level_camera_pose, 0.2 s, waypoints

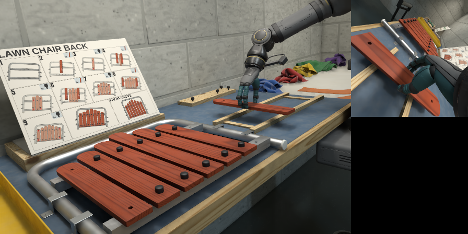R 219 230 892, 0 100 0, -74 0 -67, 45, tips 13 11 105, 20 68 105, 6 68 105. Base. Camera 289, -3 27 96, 100 10 0
R555557473500600500426500433045t500500500i500500500m500500500 B500500500

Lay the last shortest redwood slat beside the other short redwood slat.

R554555473500600500426500433030t500515498i499493499m500494499
